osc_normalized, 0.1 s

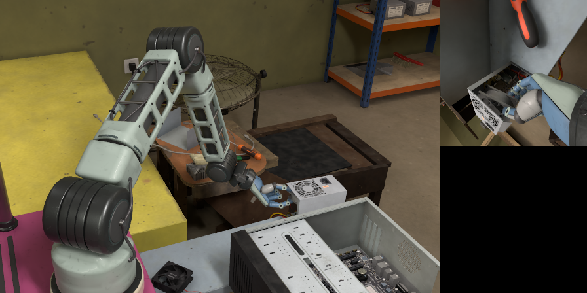R 865 174 545, 89 -43 16, 6 -24 -97, 19, tips 14 25 104, 19 57 106, 5 57 105, -8 33 49, -18 33 44. Camera 160 -904 1453, 35 79 -51, 92 -40 2

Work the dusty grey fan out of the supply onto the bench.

[0.000, 0.000, 0.000, 0.000, 0.000, 0.000, 0.89, 0.000, 0.000, 0.000, 0.000, 0.000, 0.000, 0.000, 0.000, 0.000, 0.000, 0.000, 0.000, 0.000, 0.000, 0.000]
